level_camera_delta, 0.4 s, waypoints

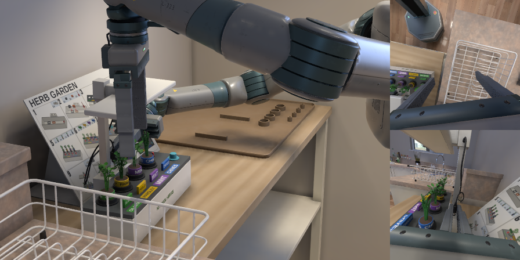R -210 573 1462, -34 22 -91, -94 0 34, 12. L -112 366 1020, 0 100 0, -7 0 -100, 128. Base. Camera 697, -1 33 94, 100 2 0

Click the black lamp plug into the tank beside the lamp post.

R499506495499500500495 L500500500 B500500500
